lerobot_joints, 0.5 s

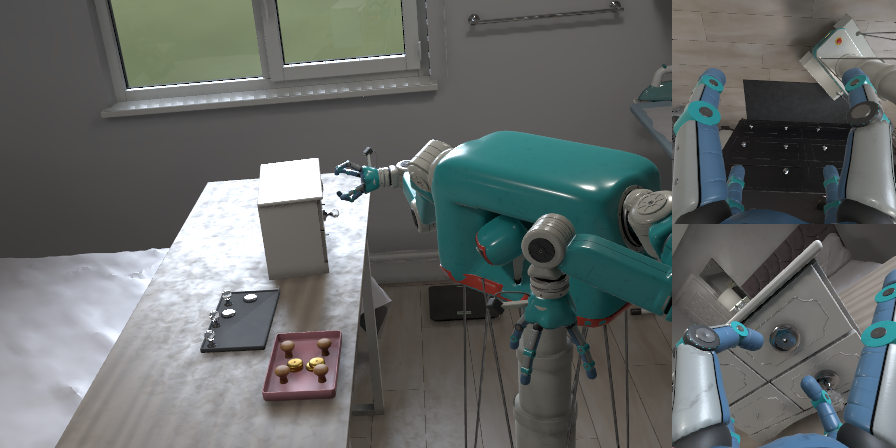R joints -28 29 122 57 99 -86 91, -133 -812 179, 78 -63 1, -5 -7 -100, 52, tips 0 -33 114, 97 0 108, 0 33 113, -95 0 110. L joints 67 64 -41 125 -80 109 -16, 373 254 275, -1 2 -100, 0 -100 -2, 126, tips 0 73 123, 73 0 123, 0 -73 123, -73 0 123. Torso joints 520. Base. Camera 1356 894 1065, -59 -69 -41, -72 68 -11
{"right_j1.pos": -27.7, "right_j2.pos": 29.1, "right_j3.pos": 121.8, "right_j4.pos": 56.7, "right_j5.pos": 98.6, "right_j6.pos": -86.0, "right_j7.pos": 91.4, "right_grip.pos": 41, "right_thumb_x.pos": 0.0, "right_thumb_y.pos": -32.6, "right_thumb_z.pos": 113.5, "right_index_x.pos": 96.6, "right_index_y.pos": 0.0, "right_index_z.pos": 108.3, "right_middle_x.pos": 0.0, "right_middle_y.pos": 32.5, "right_middle_z.pos": 113.3, "right_ring_x.pos": -94.8, "right_ring_y.pos": 0.0, "right_ring_z.pos": 109.9, "left_j1.pos": 67.5, "left_j2.pos": 64.5, "left_j3.pos": -41.1, "left_j4.pos": 124.6, "left_j5.pos": -80.5, "left_j6.pos": 109.0, "left_j7.pos": -15.6, "left_grip.pos": 100, "left_thumb_x.pos": 0.0, "left_thumb_y.pos": 72.7, "left_thumb_z.pos": 123.1, "left_index_x.pos": 72.8, "left_index_y.pos": 0.0, "left_index_z.pos": 123.1, "left_middle_x.pos": 0.0, "left_middle_y.pos": -72.8, "left_middle_z.pos": 123.1, "left_ring_x.pos": -72.8, "left_ring_y.pos": 0.0, "left_ring_z.pos": 123.1, "t1.pos": 519.9, "forward.pos": 0.0, "left.pos": 0.0, "turn_left.pos": 0.0}

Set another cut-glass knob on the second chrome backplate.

{"right_j1.pos": -28.8, "right_j2.pos": 28.1, "right_j3.pos": 122.4, "right_j4.pos": 56.7, "right_j5.pos": 99.5, "right_j6.pos": -87.2, "right_j7.pos": 91.3, "right_grip.pos": 41, "right_thumb_x.pos": 0.0, "right_thumb_y.pos": -32.5, "right_thumb_z.pos": 113.5, "right_index_x.pos": 96.3, "right_index_y.pos": 0.0, "right_index_z.pos": 108.0, "right_middle_x.pos": 0.0, "right_middle_y.pos": 32.8, "right_middle_z.pos": 113.4, "right_ring_x.pos": -96.6, "right_ring_y.pos": 0.0, "right_ring_z.pos": 108.7, "left_j1.pos": 67.5, "left_j2.pos": 64.4, "left_j3.pos": -41.2, "left_j4.pos": 124.6, "left_j5.pos": -80.5, "left_j6.pos": 109.0, "left_j7.pos": -15.6, "left_grip.pos": 100, "left_thumb_x.pos": 0.0, "left_thumb_y.pos": 72.7, "left_thumb_z.pos": 123.1, "left_index_x.pos": 72.8, "left_index_y.pos": 0.0, "left_index_z.pos": 123.1, "left_middle_x.pos": 0.0, "left_middle_y.pos": -72.8, "left_middle_z.pos": 123.1, "left_ring_x.pos": -72.8, "left_ring_y.pos": 0.0, "left_ring_z.pos": 123.1, "t1.pos": 519.9, "forward.pos": -0.1, "left.pos": 0.0, "turn_left.pos": 0.0}
